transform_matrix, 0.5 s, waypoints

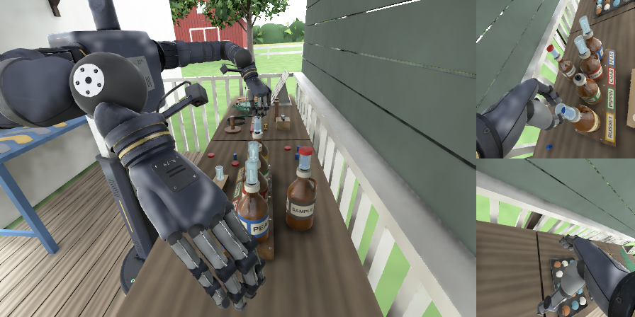R 631 -440 347, 0 0 -100, 95 -30 0, 96, tips 15 -26 115, 21 120 115, 4 120 116, -13 121 113, -28 116 93. L 475 212 313, 0 0 -100, -83 55 0, 21, tips 15 -29 125, 24 -65 126, 6 -65 125, -10 -41 66, -21 -39 59. Base. Camera 753 -597 583, -37 80 -48, 92 39 -6
right matrix: 0.301 0.954 0.002 0.631 0.954 -0.301 0.003 -0.440 0.003 0.001 -1.000 0.347; gripper: 0.096; thumb: 0.015 -0.026 0.115; index: 0.021 0.120 0.115; middle: 0.004 0.120 0.116; ring: -0.013 0.121 0.113; little: -0.028 0.116 0.093
left matrix: -0.554 -0.833 -0.002 0.475 -0.833 0.554 0.003 0.212 -0.002 0.003 -1.000 0.313; gripper: 0.021; thumb: 0.015 -0.029 0.125; index: 0.024 -0.065 0.126; middle: 0.006 -0.065 0.125; ring: -0.010 -0.041 0.066; little: -0.021 -0.039 0.059
base: 0.000 0.000 0.000

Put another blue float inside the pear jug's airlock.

right matrix: 0.301 0.954 0.002 0.631 0.954 -0.301 0.003 -0.440 0.003 0.002 -1.000 0.347; little: -0.028 0.117 0.093
left matrix: -0.408 -0.913 -0.001 0.491 -0.913 0.408 0.002 0.256 -0.001 0.002 -1.000 0.319; gripper: 0.029; thumb: 0.015 -0.025 0.124; index: 0.024 -0.069 0.125; middle: 0.006 -0.069 0.125; ring: -0.010 -0.040 0.066; little: -0.021 -0.039 0.060
